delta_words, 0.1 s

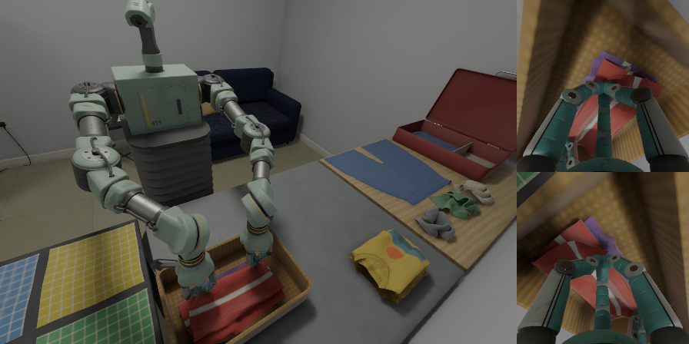R -113 634 275, 3 100 -4, 47 3 88, 0, tips 0 -6 145, 3 3 147, -11 5 146. L 41 634 371, 2 100 -4, 100 -2 4, 0, tips 0 8 146, 5 -1 147, -9 -3 147. Base. Camera 1492, 5 61 79, 100 -8 0

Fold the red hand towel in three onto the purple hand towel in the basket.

R down 7 near 1 tipaway 0 open 40t500526480i466479464m535480467 L down 7 tipaway 0 open 43t500472480i464519464m537519465 B500500500
